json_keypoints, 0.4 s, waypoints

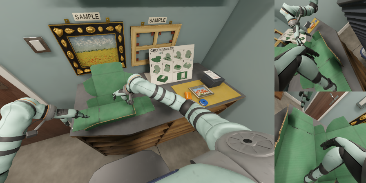R 461 -44 95, 2 -1 -100, 62 78 0, 81, tips 13 -11 103, 17 89 104, 4 90 105. L 402 197 97, 3 -8 -100, -12 99 -8, 61, tips 13 11 103, 13 -89 104, 6 -37 63. Base. Head -18 44. Camera 110 -23 563, 63 -22 -74, -31 -95 2
{"right": {"points": [458.9, -42.3, 215.2, 430.1, -83.2, 95.1, 492.8, -4.6, 95.4], "thumb": [12.7, -10.6, 103.0], "index": [17.2, 89.0, 103.7], "middle": [3.5, 89.6, 104.9]}, "left": {"points": [398.1, 206.4, 216.3, 396.9, 236.8, 93.4, 406.2, 156.9, 100.0], "thumb": [12.8, 10.6, 103.0], "index": [13.1, -88.7, 104.0], "middle": [5.5, -36.8, 62.9]}, "base": [0.0, 0.0, 0.000], "head": [-0.313, 0.763]}

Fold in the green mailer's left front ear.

{"right": {"points": [465.3, -32.9, 135.8, 433.0, -71.0, 15.7, 499.0, 4.9, 16.0], "thumb": [13.1, -10.8, 103.5], "middle": [3.6, 89.8, 104.9]}, "left": {"points": [337.7, 218.0, 166.9, 344.1, 258.4, 47.0, 350.3, 177.8, 47.5], "thumb": [12.9, 10.7, 102.9], "index": [13.0, -88.7, 104.0], "middle": [5.2, -37.0, 63.1]}, "base": [-0.2, 0.1, 0.000]}
